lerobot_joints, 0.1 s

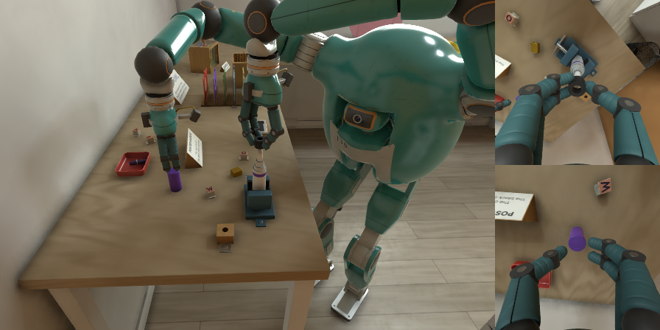R joints 127 70 -99 83 108 -81 -23, 589 -264 91, 0 0 -100, 49 87 0, 29, tips 0 -23 145, 12 23 146, -12 23 146. L joints 156 31 -108 81 -46 75 154, 471 -73 184, 0 0 -100, 7 100 0, 14, tips 0 17 145, 12 -13 147, -12 -14 147. Torso joints 369. Base. Camera 867 296 501, -57 -59 -58, -72 69 0
{"right_j1.pos": 127.3, "right_j2.pos": 69.7, "right_j3.pos": -98.6, "right_j4.pos": 83.4, "right_j5.pos": 108.5, "right_j6.pos": -80.9, "right_j7.pos": -23.3, "right_grip.pos": 23, "right_thumb_x.pos": 0.0, "right_thumb_y.pos": -23.4, "right_thumb_z.pos": 145.3, "right_index_x.pos": 11.5, "right_index_y.pos": 22.6, "right_index_z.pos": 146.2, "right_middle_x.pos": -11.5, "right_middle_y.pos": 22.5, "right_middle_z.pos": 146.4, "left_j1.pos": 156.2, "left_j2.pos": 30.7, "left_j3.pos": -108.5, "left_j4.pos": 81.4, "left_j5.pos": -45.8, "left_j6.pos": 75.0, "left_j7.pos": 154.4, "left_grip.pos": 11, "left_thumb_x.pos": 0.0, "left_thumb_y.pos": 17.5, "left_thumb_z.pos": 144.7, "left_index_x.pos": 11.5, "left_index_y.pos": -13.2, "left_index_z.pos": 146.6, "left_middle_x.pos": -11.5, "left_middle_y.pos": -14.4, "left_middle_z.pos": 146.5, "t1.pos": 368.6, "forward.pos": 0.0, "left.pos": 0.0, "turn_left.pos": 0.0}

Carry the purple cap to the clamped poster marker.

{"right_j1.pos": 126.1, "right_j2.pos": 69.4, "right_j3.pos": -100.4, "right_j4.pos": 84.4, "right_j5.pos": 108.0, "right_j6.pos": -77.8, "right_j7.pos": -22.9, "right_grip.pos": 38, "right_thumb_x.pos": 0.0, "right_thumb_y.pos": -32.7, "right_thumb_z.pos": 145.3, "right_index_x.pos": 11.5, "right_index_y.pos": 32.2, "right_index_z.pos": 146.2, "right_middle_x.pos": -11.5, "right_middle_y.pos": 32.0, "right_middle_z.pos": 146.3, "left_j1.pos": 155.2, "left_j2.pos": 30.5, "left_j3.pos": -109.1, "left_j4.pos": 82.9, "left_j5.pos": -46.8, "left_j6.pos": 72.9, "left_j7.pos": 155.2, "left_grip.pos": 0, "left_thumb_x.pos": 0.0, "left_thumb_y.pos": 1.9, "left_thumb_z.pos": 138.3, "left_index_x.pos": 11.5, "left_index_y.pos": 0.6, "left_index_z.pos": 140.8, "left_middle_x.pos": -11.5, "left_middle_y.pos": 0.6, "left_middle_z.pos": 139.5, "t1.pos": 368.4, "forward.pos": 0.0, "left.pos": 0.0, "turn_left.pos": 0.0}
